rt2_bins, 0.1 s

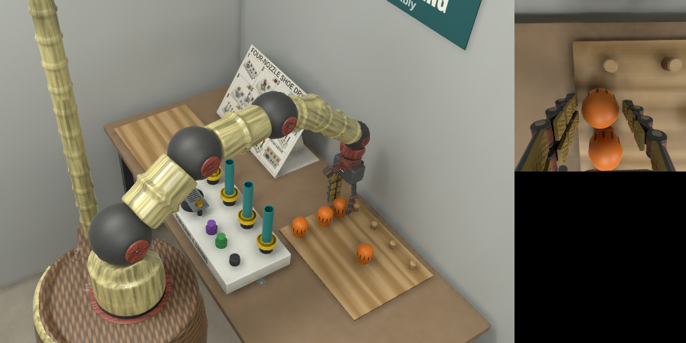R 733 308 810, -1 -1 -100, 26 -97 1, 61. Base. Camera 27 -809 2144, 25 68 -69, 95 -31 4

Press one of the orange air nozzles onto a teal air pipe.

0 127 128 127 128 128 128 177 128 128 128
